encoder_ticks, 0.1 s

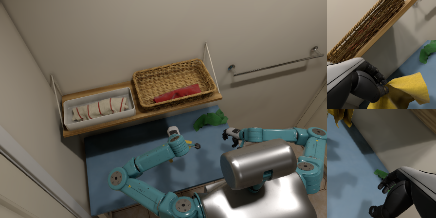R joints 61 53 -73 132 36 -74 59, 417 -154 183, 0 0 -100, 95 33 0, 44, tips 15 17 124, 21 76 125, 4 77 125. L joints 73 45 -53 140 48 -107 72, 424 166 342, 14 -1 -99, -99 3 -14, 0, tips 16 -42 122, 22 -57 124, 3 -56 124. Torso joints 353. Base. Camera -164 346 1386, 60 -14 -79, -27 -96 -3
2742,2651,1214,3551,2459,1202,2722,44,15,17,124,21,76,125,4,77,125,2879,2563,1440,3645,2595,833,2863,0,16,-42,122,22,-57,124,3,-56,124,353,0,0,2048

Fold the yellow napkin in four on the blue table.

2742,2651,1215,3552,2459,1202,2722,44,15,17,124,21,77,125,4,77,125,2880,2562,1439,3645,2593,833,2863,0,20,-72,105,19,-35,114,5,-46,119,353,0,0,2048
